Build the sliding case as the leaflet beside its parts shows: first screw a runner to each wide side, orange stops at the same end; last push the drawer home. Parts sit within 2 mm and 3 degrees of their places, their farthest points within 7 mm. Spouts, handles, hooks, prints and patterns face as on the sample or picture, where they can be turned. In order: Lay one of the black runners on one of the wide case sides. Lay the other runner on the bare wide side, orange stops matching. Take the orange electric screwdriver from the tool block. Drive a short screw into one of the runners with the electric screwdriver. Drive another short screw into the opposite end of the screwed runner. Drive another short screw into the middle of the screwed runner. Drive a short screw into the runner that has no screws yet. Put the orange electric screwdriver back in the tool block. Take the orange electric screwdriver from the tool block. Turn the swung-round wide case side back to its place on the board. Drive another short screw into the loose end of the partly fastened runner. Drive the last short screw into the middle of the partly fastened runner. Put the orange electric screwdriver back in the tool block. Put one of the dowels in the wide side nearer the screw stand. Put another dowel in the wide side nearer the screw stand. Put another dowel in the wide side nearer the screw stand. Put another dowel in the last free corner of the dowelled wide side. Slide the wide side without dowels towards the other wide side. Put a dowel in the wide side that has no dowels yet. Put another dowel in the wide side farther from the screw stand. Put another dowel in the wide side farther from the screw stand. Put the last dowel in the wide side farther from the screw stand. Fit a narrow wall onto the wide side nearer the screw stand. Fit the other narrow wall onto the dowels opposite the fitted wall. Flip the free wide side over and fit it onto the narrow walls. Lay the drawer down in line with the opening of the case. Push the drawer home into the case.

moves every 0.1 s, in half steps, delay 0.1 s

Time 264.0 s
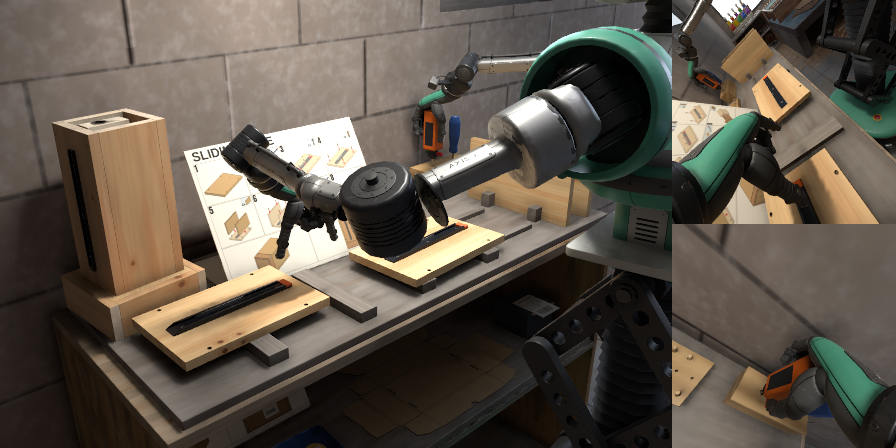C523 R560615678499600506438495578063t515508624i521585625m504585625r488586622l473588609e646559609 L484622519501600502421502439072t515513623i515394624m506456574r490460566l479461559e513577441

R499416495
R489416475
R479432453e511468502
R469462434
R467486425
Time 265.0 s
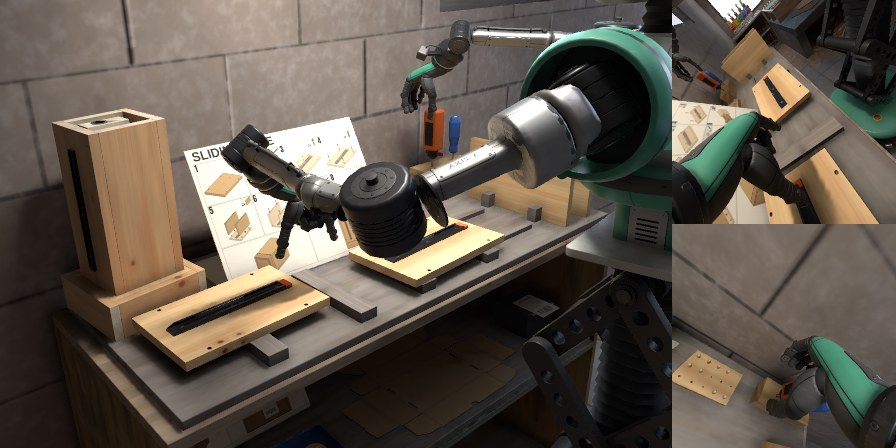C523 R549595656498600506439494579062t515508624i521585625m504585625r488586622l473588609e648551609 L484622519501600502421502439072t515513623i515394624m506456574r490460566l479461559e513577441

hold
hold
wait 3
Rt500498500i500503500m500501500r500498499
Rt500492501i501510501m501506501r500483495l501493501
Rt500485500i502515500m502514500r501461477l504467495
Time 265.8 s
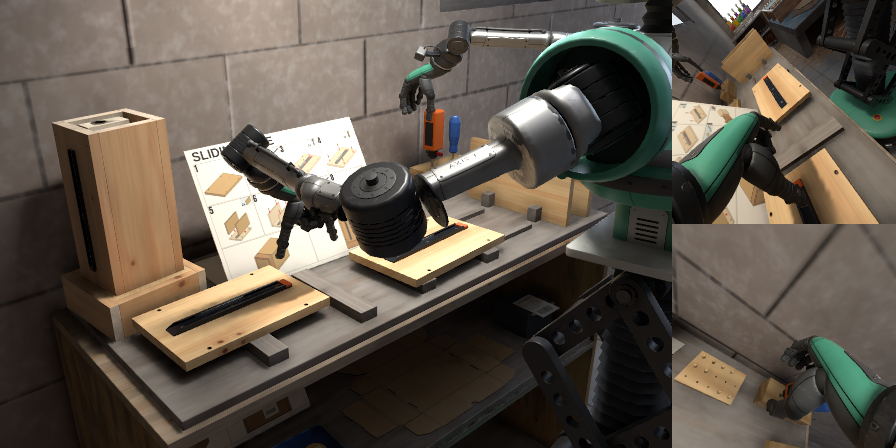C523 R549595654498600506438495579065t515507624i521587626m504586625r488585621l473588609e647551609 L484622519501600502421502439072t515513623i515394624m506456574r490460566l479461559e513577441

Rt500483499i502514499m502518500r502460459l507452474
Rt500488498i501509498m502515499r501474457l505462454
Ri501506499r501491471l502485458
Rr501498489l500499479
Rl500501493
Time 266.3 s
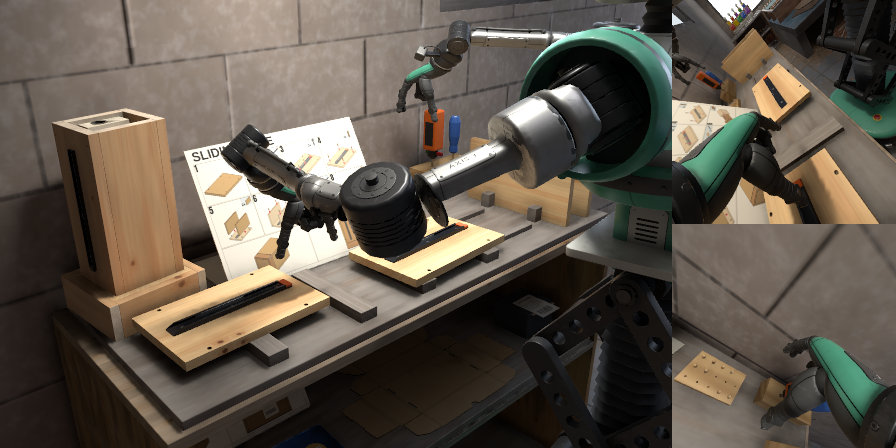C523 R549595654498600506438495579096t515488623i524605624m506606625r490540572l479538564e647551609 L484622519501600502421502439072t515513623i515394624m506456574r490460566l479461559e513577441

Rr500500498l500501497
Rr500501495l500501497
hold
Rr500500498
Rr500500499
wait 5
R491520499500498500500t500508501i500493501m500496500
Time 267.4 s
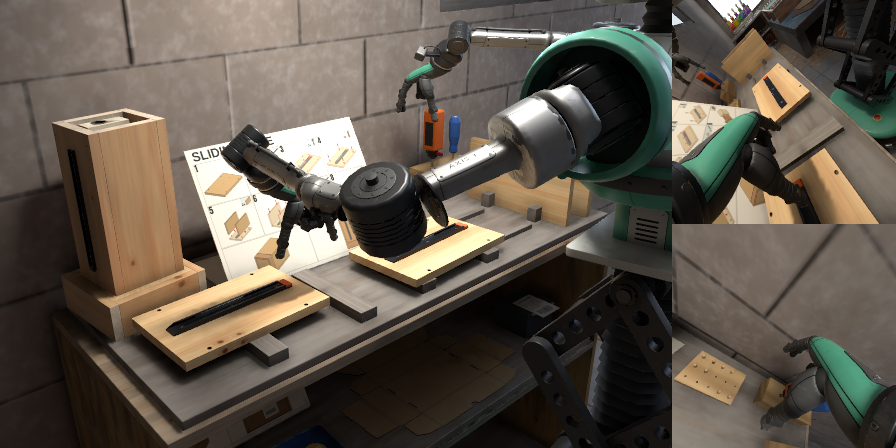C523 R549595654498600506438495579096t515488623i524606624m506607625r490540566l479539560e647551609 L484622519501600502421502439072t515513623i515394624m506456574r490460566l479461559e513577441

R479544500497496501500t500514501i500487501m500491500
R466570499497494498500t500515501i500485501m500488500e465520493
R457584503497492498500t500513500i500488500m500488500e451526488
R452596503497490498500t500513500i500488500m500488500e443534483
R453598501497490501500t500514500i500488500m500488500
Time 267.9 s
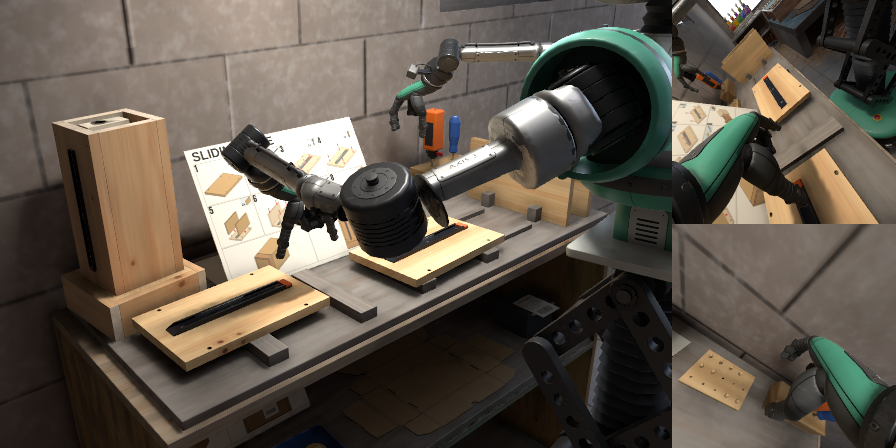C523 R542608654499600503435497576073t515504624i524590625m506594625r490540566l479539560e640555608 L484622519500600502421502439072t515513623i515394624m506456574r490460566l479461559e513577441

R456596500498492499500t500514500i500488500m500488500
R461590500498494499500t500511500i500488500m500488500
R472580500498496499500t500509500i500488500m500488500
R483570502500496500500t500508500i500488500m500488500
R492554502t500509500i500494500m500488500
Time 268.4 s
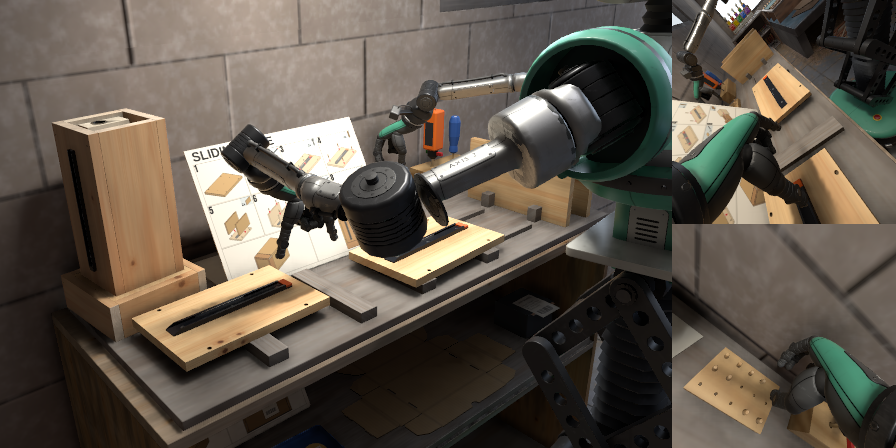C523 R532633654501600500430500571036t515523624i524571626m506575625r490540566l479539560e624566601 L484622519501600502421502439072t515513623i515394624m506456574r490460566l479461559e513577441

R498542499t500508500i500494500m500489500
R502522501t500503500m500495500
R502508501t500499500i500499500m500499500
Rt501505499i499496499m500497499r500500499l500500499
Rt500502500i500499500m500498500r500499500l501500500
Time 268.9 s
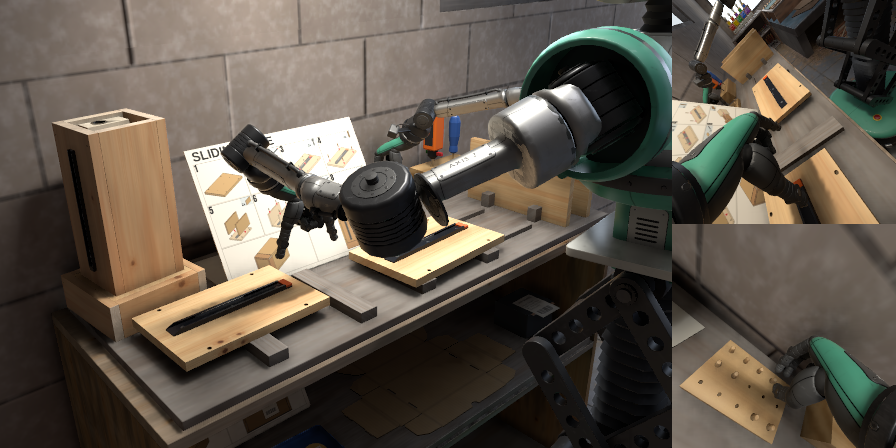C523 R531642654501600501429500570016t515531624i524562626m506563625r490540566l479539560e620571597 L484622519501600502421502439072t515513623i515394624m506456574r490460566l479461559e513577441

R500500500t501506499i500496499m500497499r500500499
R500508500t500499500i500501500m500500501r500500501l500500501
R500516500500502500500i500501500m500501500
R500522500
R500520500
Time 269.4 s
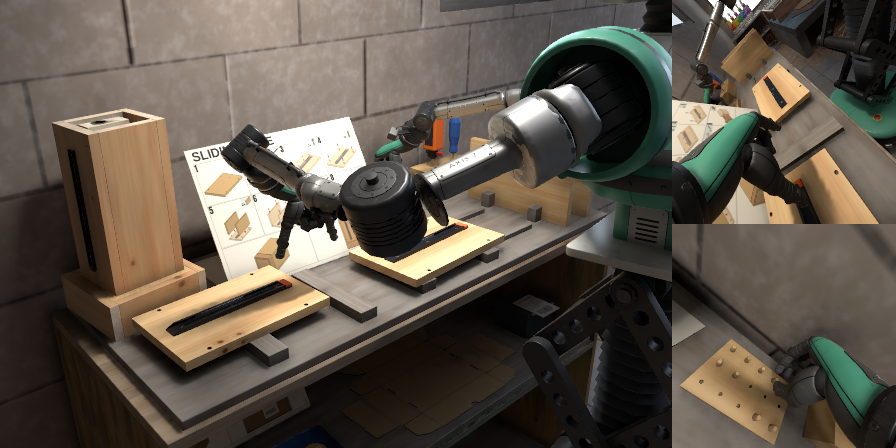C523 R531643654501600501429500571012t515534624i524560625m506561625r490540566l479539560e619572596 L484622519501600502421502439072t515513623i515394624m506456574r490460566l479461559e513577441

R501514498
R500508500
hold
hold
hold
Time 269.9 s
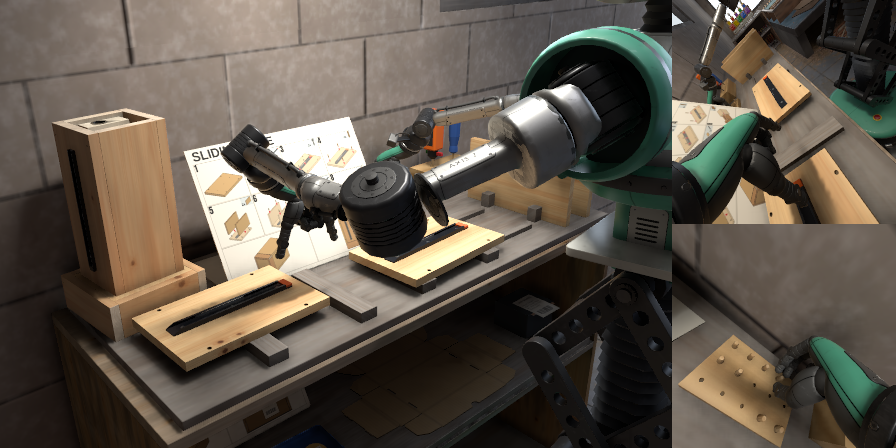C523 R531647654501600501430500571013t515533624i524560625m506561625r490540566l478539560e617573594 L484622519501600502421502439072t515513623i515394624m506456574r490460566l479461559e513577441

Rt500504500i500496500m500496500
hold
Ri500495500m500495500
Rt500503500i500495500m500495500
Rt500503500i500495500m500495500
Rt500503500i500495500m500495500
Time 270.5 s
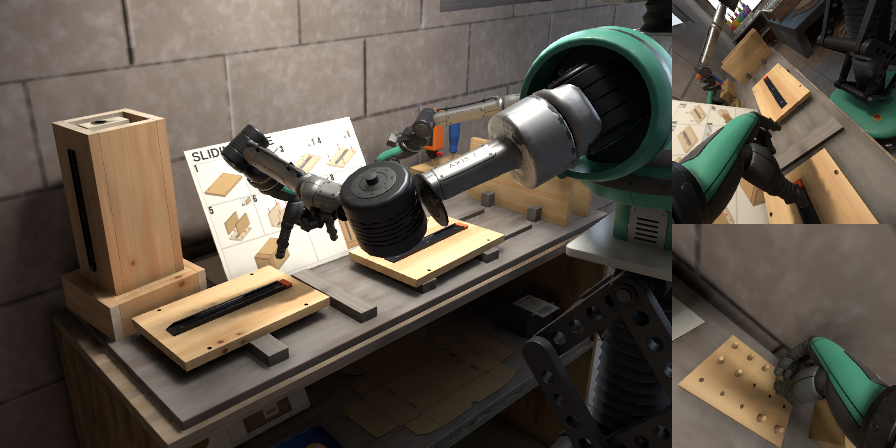C523 R531647654501600501430500571004t515537624i524555625m506556625r490540566l478539560e617573594 L484622519501600502421502439072t515513623i515394624m506456574r490460566l479461559e513577441

Rt500499500i500499500m500499500
Rt500502499i499499499m500500499r500500498l501500499
Rt500502499r500500497l501500498
Rt500504499i500498499m500498499l500500497
Rr500501498
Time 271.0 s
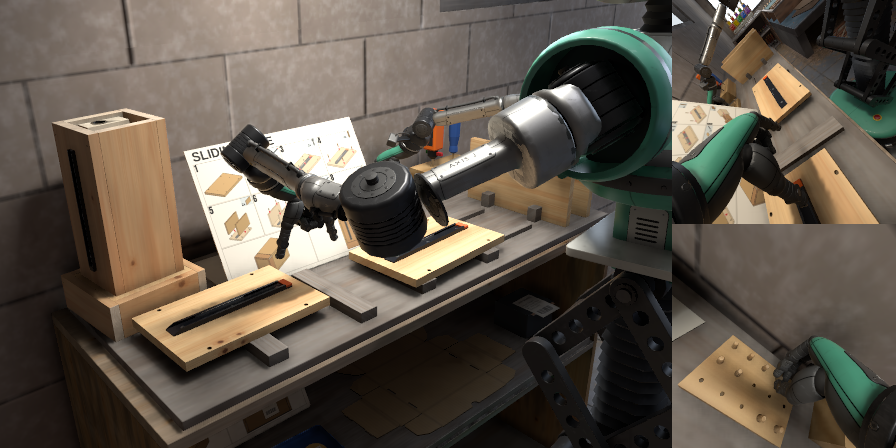C523 R531647654501600501430500571000t515538624i524553625m506554625r490540565l479539559e617573594 L484622519501600502421502439072t515513623i515394624m506456574r490460566l479461559e513577441

hold
Ri499498500
R500490500t500504499r500500499
R500472500i499497499m500497499l501501499
R501446498r500500498
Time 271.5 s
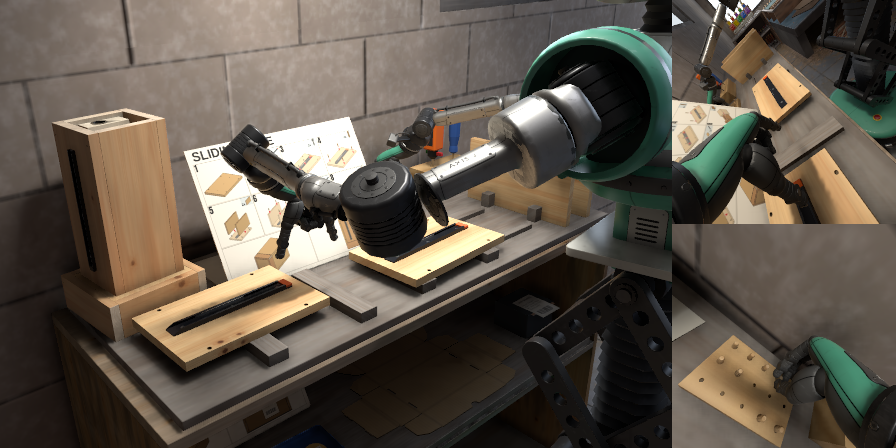C523 R531646654501600501430500571000t515538624i524552626m507553625r490541563l478539557e617573595 L484622519501600502421502439072t515513623i515394624m506456574r490460566l479461559e513577441

R502424497l500501499e532458532
R507422476500498500500
R514440439498496499500
R521466408499494497500
R525486397498492496500
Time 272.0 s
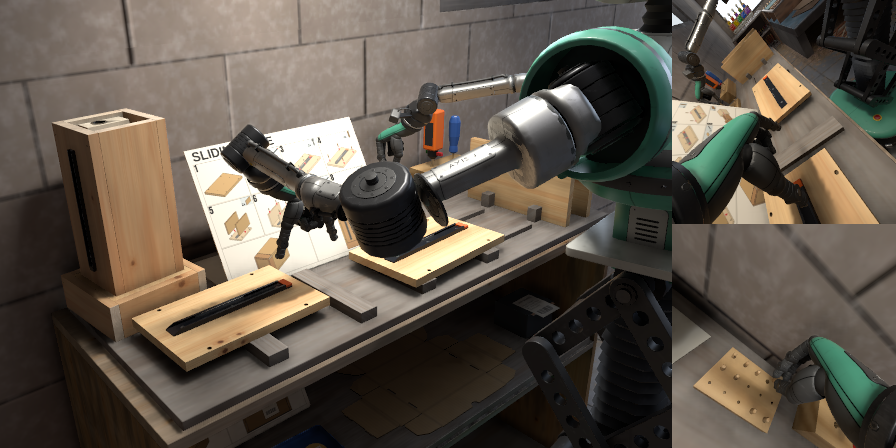C523 R532630649500600501429499570000t515538624i524551625m507552625r490541561l478540556e628564603 L484622519501600502421502439072t515513623i515394624m506456574r490460566l479461559e513577441

R525496392498492496500
R523500391497492498500e535496511
R520502389497492498500e526494508
R513502390498490496500
R496500391498488496500
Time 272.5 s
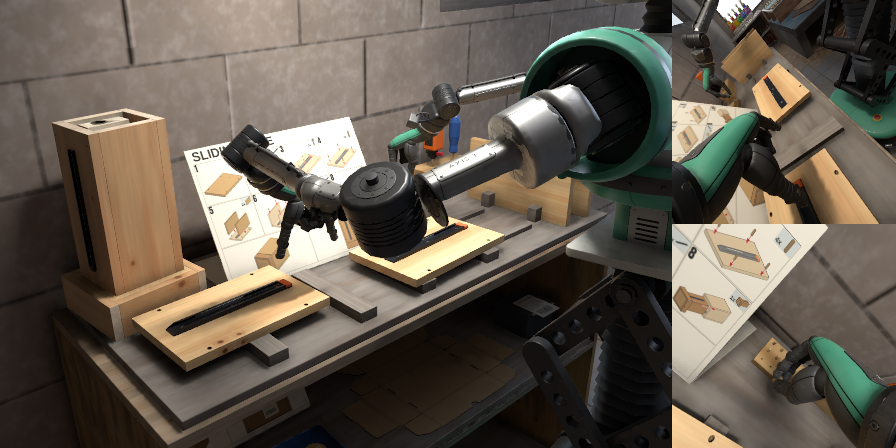C523 R538628621502600500424501566000t515538624i524551625m507552625r490541561l478540556e640562607 L484622519501600502421502439072t515513623i515394624m506456574r490460566l479461559e513577441

R473500394498486496500
R455500398498486496500
R445500404498486496500e431502476
R441500406498484496500e426500471
R439498405498484496500e425502466
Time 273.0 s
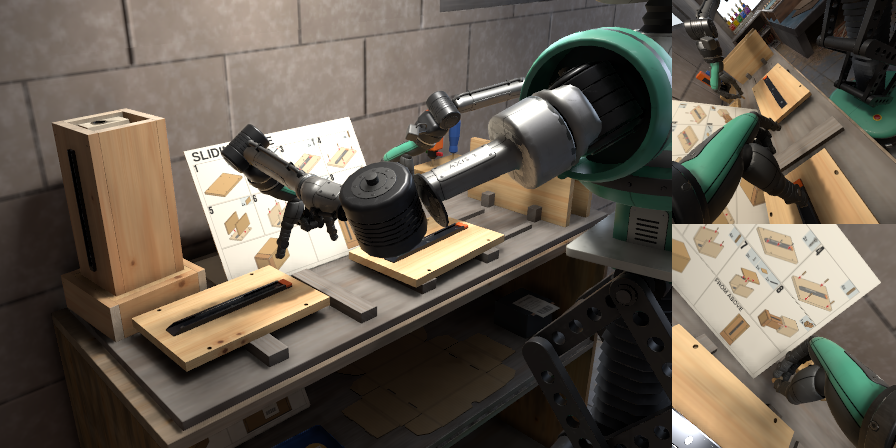C523 R531629594505600499417505556000t515538624i524551625m507552625r490541561l478540556e630564604 L484622519500600502421502439072t515513623i515394624m506456574r490460566l479461559e513577441

R443502407498484496500e428506461
R445500415499486497500
R452508426499488497500
R465522441499490497500
R478530462
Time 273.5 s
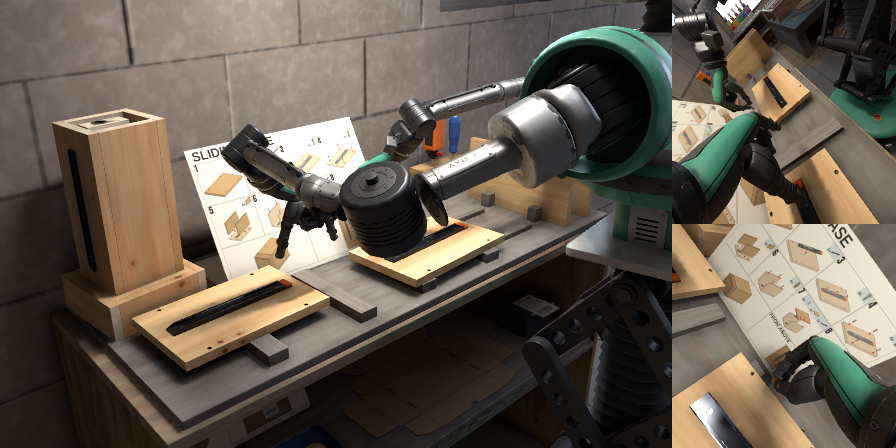C523 R516629572509600499411508545000t515538624i524551625m507552625r490541561l478540556e612565594 L484622519501600502421502439072t515513623i515394624m506456574r490460566l479461559e513577441

R490536485499498502500
R498528496
R501514503
hold
hold
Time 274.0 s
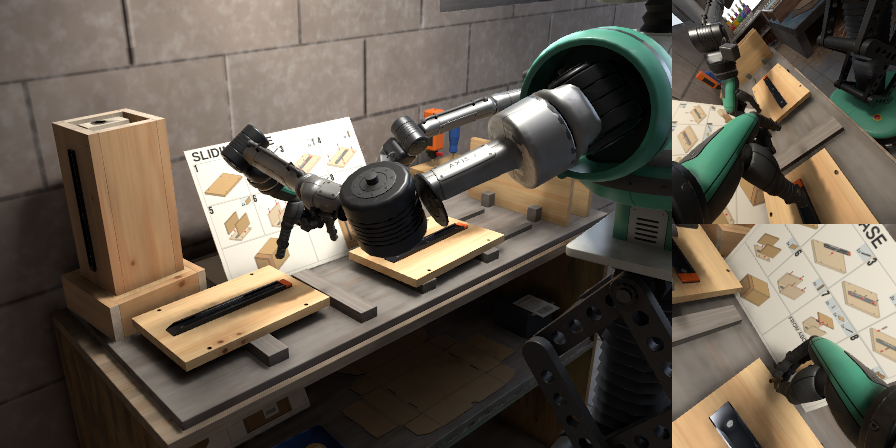C523 R513636567509600498410509542000t515538624i524551625m507552625r490541561l478540556e609569590 L484622519501600502421502439072t515513623i515394624m506456574r490460566l479461559e513577441

hold
R502502501495500501500t500505499m499498499l501500499
R502506501491500504500r500501499
R501508503
R500508500
R500508500
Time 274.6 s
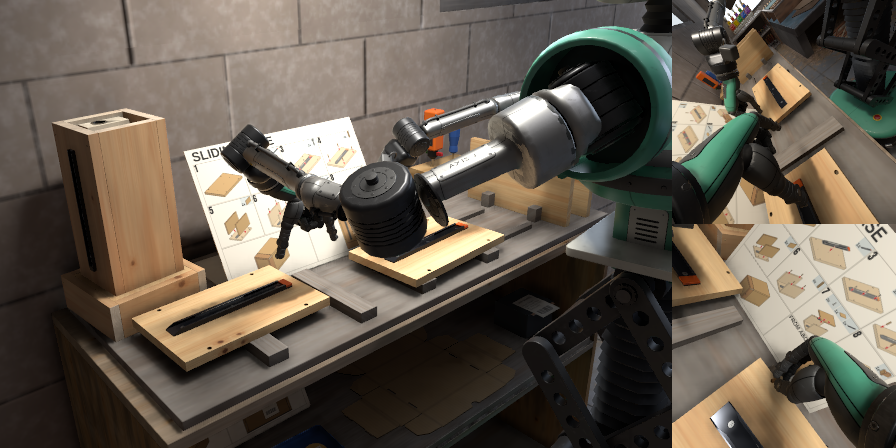C523 R513638567507600494410509542000t515539624i524551625m506553625r490542560l479540555e610570590 L484622519501600502421502439072t515513623i515394624m506456574r490460566l479461559e513577441

R501508498
R501506498
R500506500
R500504500499500502500
R500504500
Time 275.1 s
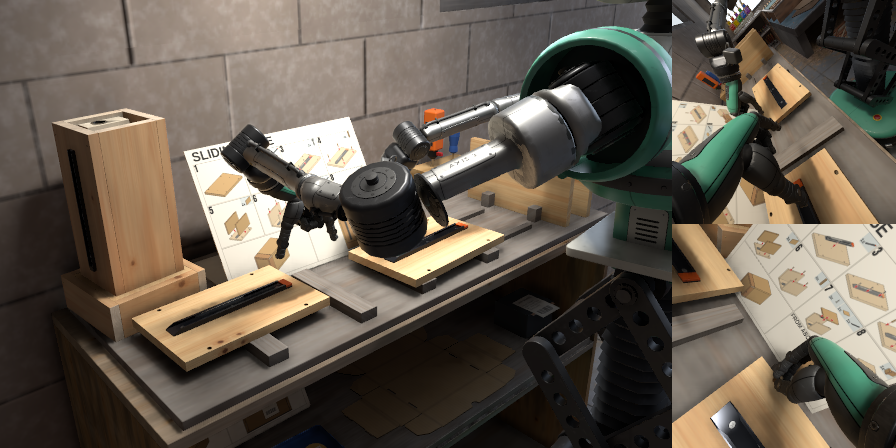C523 R513639567507600494410509542000t515539624i524551625m506552625r490542560l479540555e610571590 L484622519501600502421502439072t515513623i515394624m506456574r490460566l479461559e513577441

hold
hold
hold
hold
R500500500i500499500
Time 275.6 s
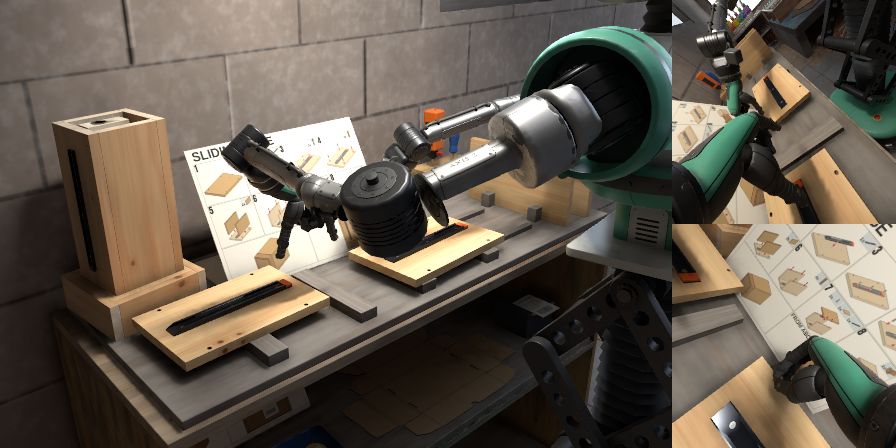C523 R513640567506600494410508542000t515539624i524551625m506552625r490542560l479540555e610572590 L484622519501600502421502439072t515513623i515394624m506456574r490460566l479461559e513577441

R501500498t500500499i500504500m500503500r499500502l500500502
R501498498t500496500i501508501m500507501l500499504
Rt500494500i501510501m500508501l500499504
R500490500i500507500m501507500r500500502l500499503e498488503
R500482500r500500502
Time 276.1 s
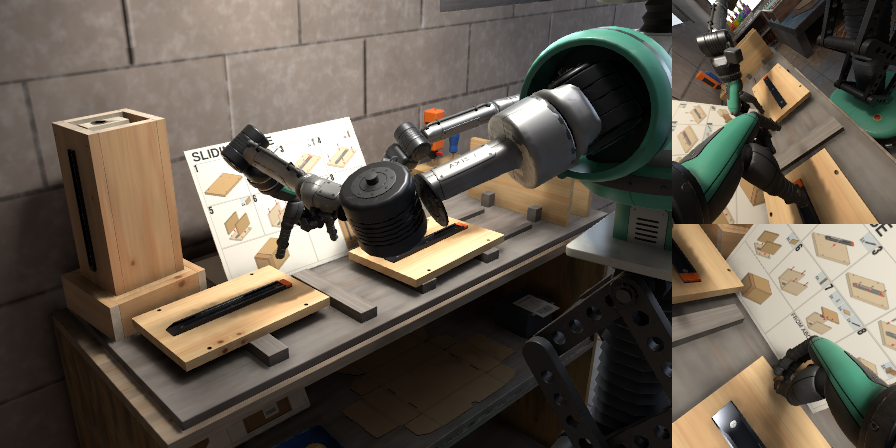C523 R513639567507600494410508542007t515536624i525558626m506558625r490542562l479540558e611572590 L484622519501600502421502439072t515513623i515394624m506456574r490460566l479461559e513577441

R500476500m500501500r500500502
R501474503
R511474513500502500500r500499501
R524478526502506501500
R545486547503510502500r500499501
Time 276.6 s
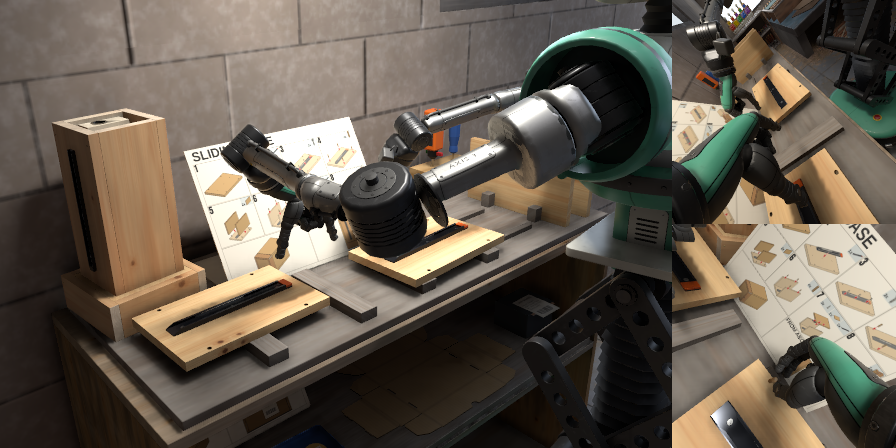C523 R514634567506600494410508542013t515533624i524561625m506561625r490541565l478539559e611568592 L484622519501600502421502439072t515513623i515394624m506456574r490460566l479461559e513577441

R560492564503514502500
R572498576503516502500e570490543
R573500577503516502500e574488540
R572500579503518502500e575488534
R568500583502518501500
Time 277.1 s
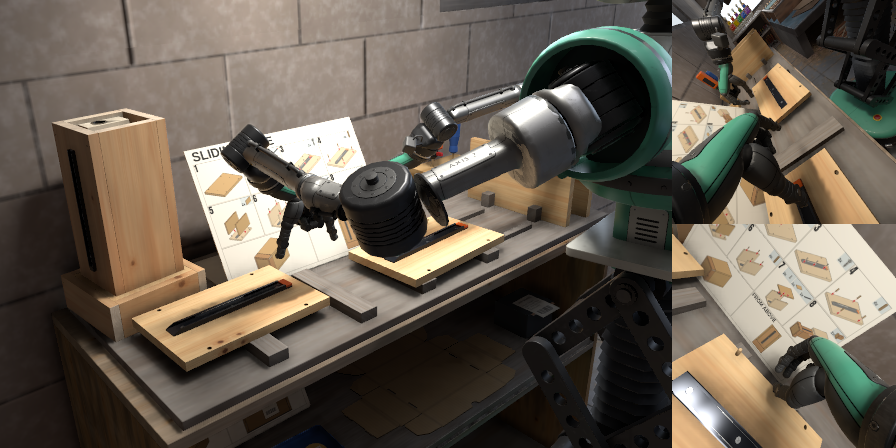C523 R529632584503600497415504553013t515533624i524561625m506561625r490540566l478539559e627566602 L484622519501600502421502439072t515513623i515394624m506456574r490460566l479461559e513577441

R549498591503516499500
R529500598504514500500
R501500602503510502500
R480500604502508501500e491492499
R467500601502506501500e472492496
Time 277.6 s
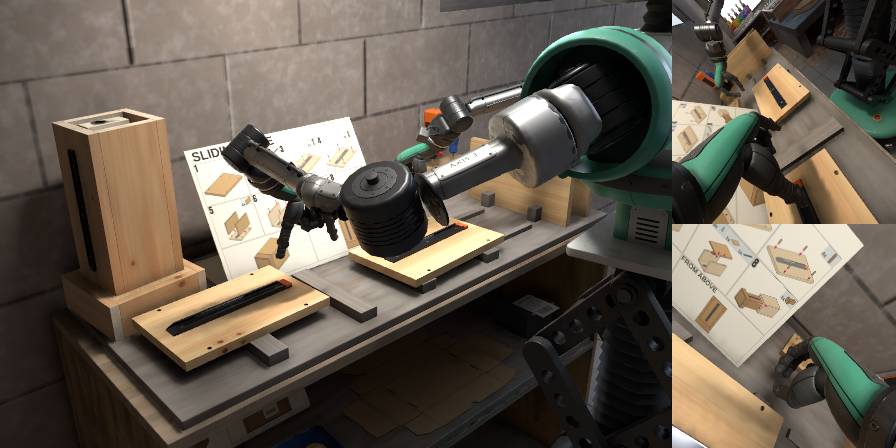C523 R539632608501600499423502564013t515533624i524561625m506561625r490540566l478539559e640565607 L484622519501600502421502439072t515513623i515394624m506456574r490460566l479461559e513577441

R463498601502506501500
R463500601502506501500
R464498599503506502500
R467502594503506502500
R469510586502506501500
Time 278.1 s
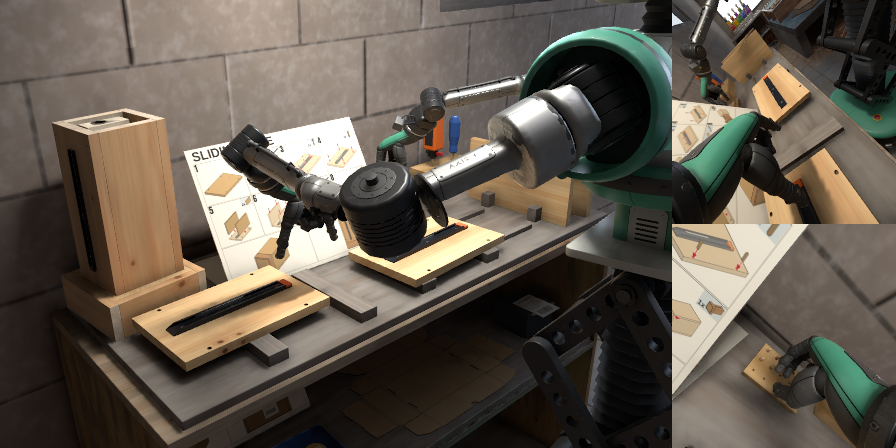C523 R530632635501600500427501568013t515533624i524561625m506561625r490540566l478539559e630565604 L484622519500600502421502439072t515513623i515394624m506456574r490460566l479461559e513577441

R475524564502504501500
R483538541
R492542518
R497538505502502501500
R498522499
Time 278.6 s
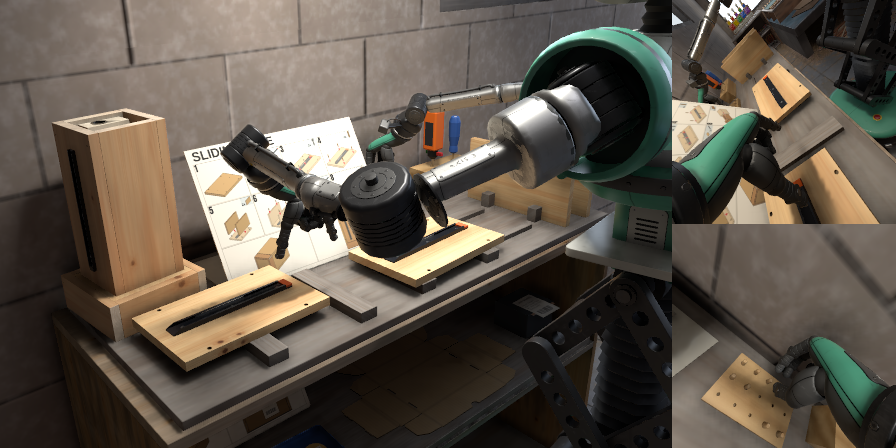C523 R525639650501600500429501570013t515533624i524561625m506561625r490540566l478539559e616569595 L484622519501600502421502439072t515513623i515394624m506456574r490460566l479461559e513577441

hold
hold
hold
R502510501
R502520501
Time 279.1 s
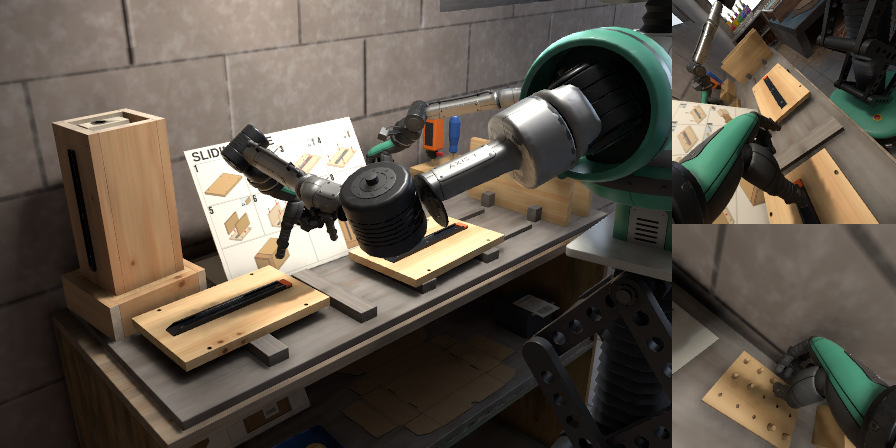C523 R525641649501600501429500571013t515533624i524561625m506561625r490540566l478539559e615571594 L484622519501600502421502439072t515513623i515394624m506456574r490460566l479461559e513577441

R502524501
R500520500
R500514500
R500508500
R500504500
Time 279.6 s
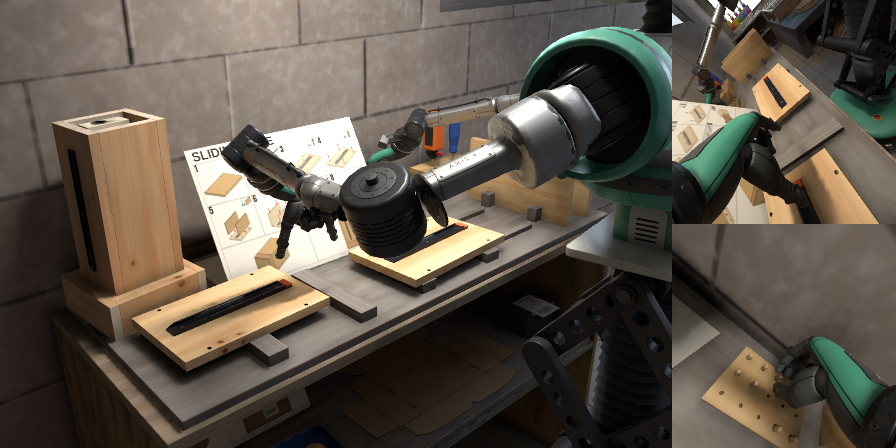C523 R526647650501600501429500571013t515533624i524561625m506561625r490540566l478539559e613573591 L484622519501600502421502439072t515513623i515394624m506456574r490460566l479461559e513577441

hold
hold
hold
Rt500504500i500496500m500495500
hold
Rt500504500i500496500m500495500
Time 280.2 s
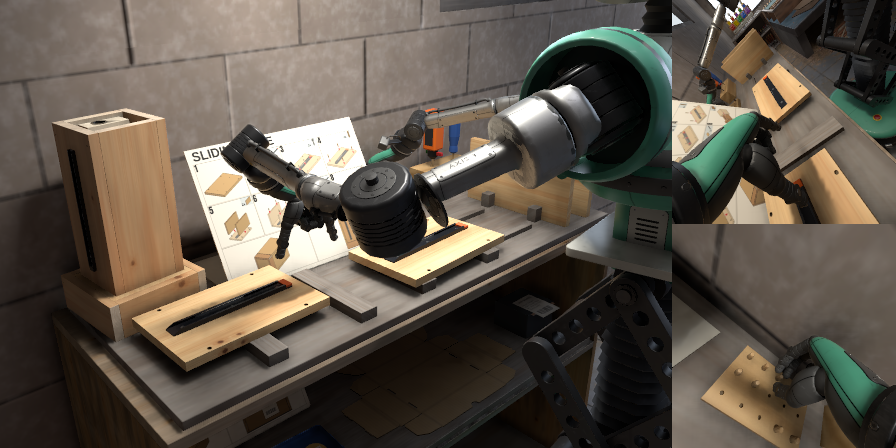C523 R525647650501600501429500571010t515534624i524559625m506559626r490540566l478539559e612573591 L484622519501600502421502439072t515513623i515394624m506456574r490460566l479461559e513577441

Rt500504500i500495500m500495500
Rt500504500m500495500
Rt500504500i500495500m500495500
Rt500501499i499499499m500499499
Rt500502499i499499499r500500499l501500499
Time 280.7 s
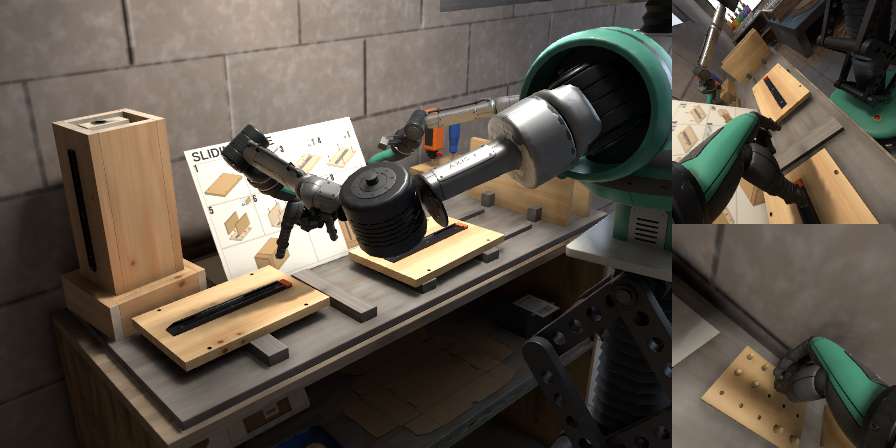C523 R525647650501600501429500571000t515539625i524554626m506552626r490540566l478539559e612573591 L484622519501600502421502439072t515513623i515394624m506456574r490460566l479461559e513577441

Rt500504499i499498499m500498499r500500498l501500498
hold
Ri499496500r500500498l500501498
R500490500t500504499i499496499r500501498
R500474500t501505499m500498499r500501498l500501498
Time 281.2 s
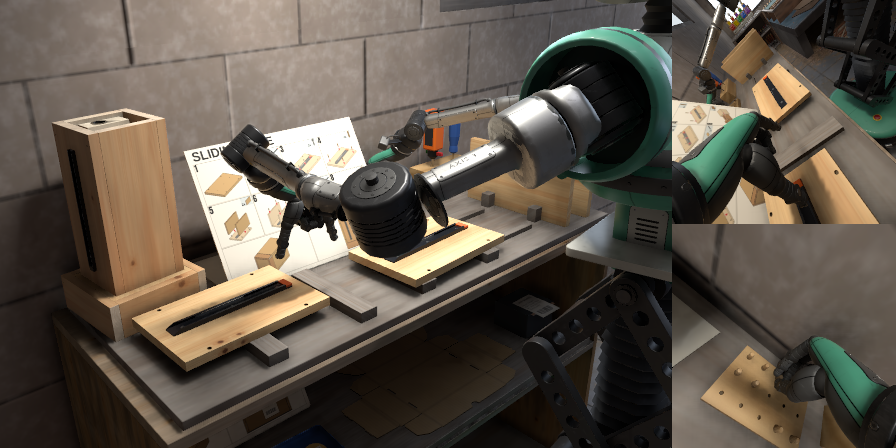C523 R525647650501600501429500571000t515539625i524554626m506551625r490540563l479540557e612573591 L484622519501600502421502439072t515513623i515394624m506456574r490460566l479461559e513577441

R500452500
R501432498r500500499e529462533
R509426484500496500500
R523434456498490499500
R538456430499484497500
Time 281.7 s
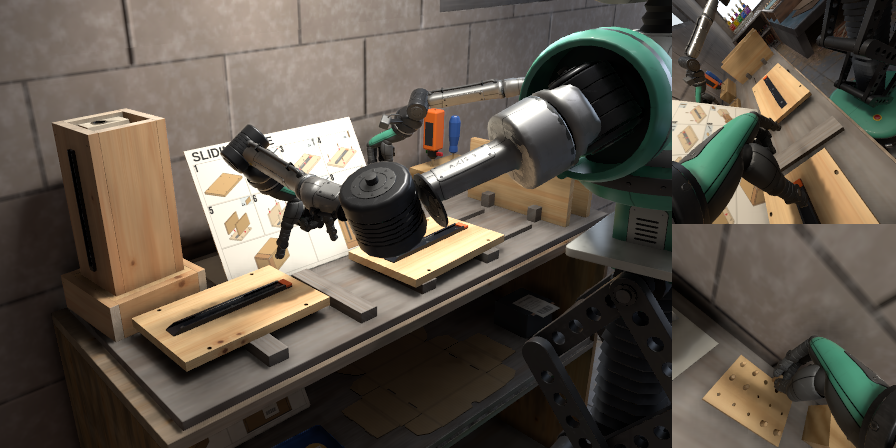C523 R526633648501600501428499570000t515540625i524554626m506551625r490541561l479540556e619567598 L484622519501600502421502439072t515513623i515394624m506456574r490460566l479461559e513577441

R546480416498482496500
R548496408497482498500e573490526
R548500405497480498500e567490520
R548500405497480498500e558492515
R547502407498480496500
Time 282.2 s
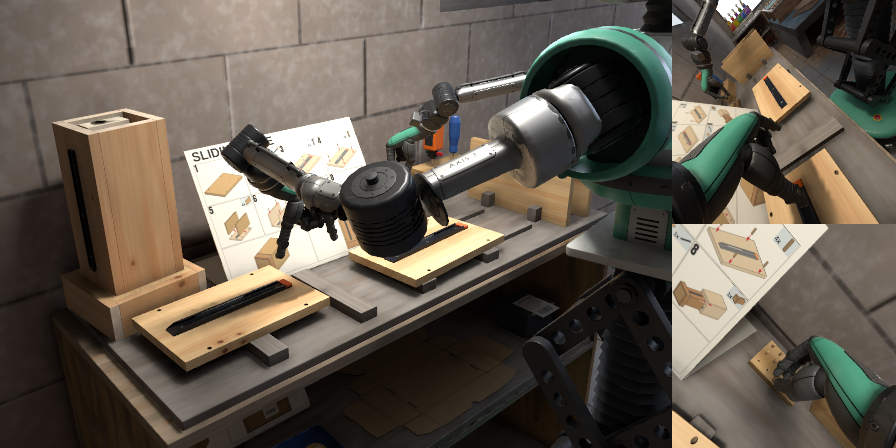C523 R538628625502600501418501557000t515540625i524554626m506551625r490541561l479540556e639562607 L484622519501600502421502439072t515513623i515394624m506456574r490460566l479461559e513577441

R545502410498480496500
R544504415498482496500
R536512429497486498500
R526524446497488498500
R516534468
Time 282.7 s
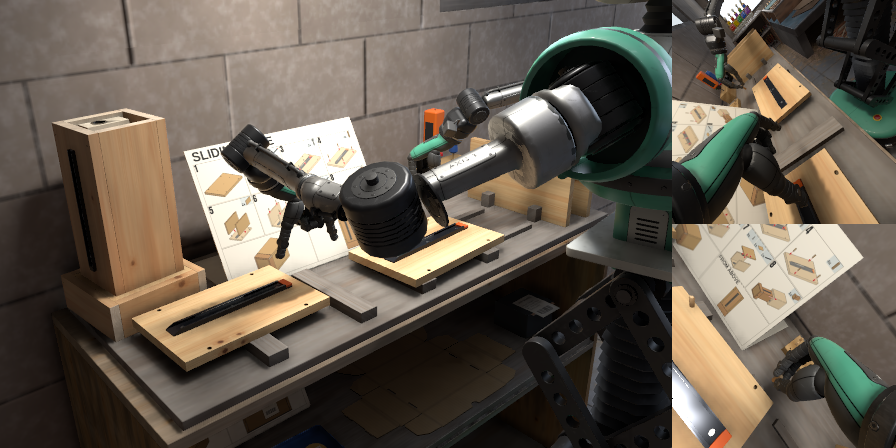C523 R549630604504600500410503544000t515540625i524554626m506551625r490541561l479540556e651562609 L484622519501600502421502439072t515513623i515394624m506456574r490460566l479461559e513577441

R506536485498496499500
R502528497e494506499
R500514500
hold
hold
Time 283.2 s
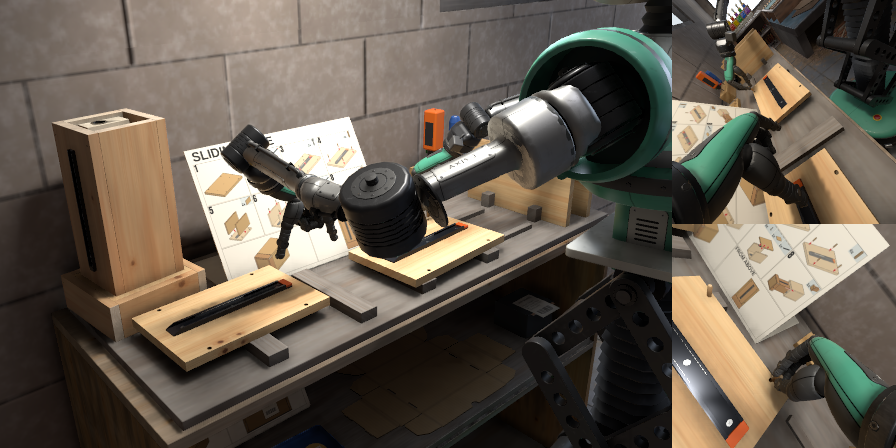C523 R550637601504600499409504542000t515540625i524554626m506551625r490541561l479540556e651565608 L484622519501600502421502439072t515513623i515394624m506456574r490460566l479461559e513577441

hold
R500504500t500505498m500498499r500500499l500500499
R499508502497500501500
R499508502r500501499
R500506500499502502500
R500506500
